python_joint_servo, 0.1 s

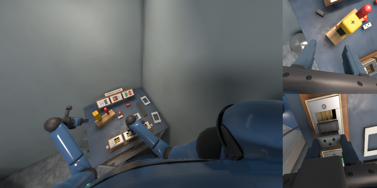R joints -32 -1 98 0 -97 -68, 379 -28 91, 0 0 -100, 99 17 0, 46. L joints 24 5 116 21 -100 141, 512 317 259, 46 -19 -87, -39 -92 0, 58. Torso joints 831. Base. Camera 104 -21 932, 60 -18 -78, -28 -96 0
right.servo_j([-0.559, -0.011, 1.706, 0.004, -1.693, -1.181])
right.gripper.move(0.046)
left.servo_j([0.413, 0.091, 2.033, 0.375, -1.738, 2.467])
left.gripper.move(0.058)
torso.move(0.831)
base.move(0.000, 0.000, 0.000)

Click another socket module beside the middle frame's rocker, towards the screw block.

right.servo_j([-0.557, -0.012, 1.694, 0.004, -1.680, -1.183])
right.gripper.move(0.037)
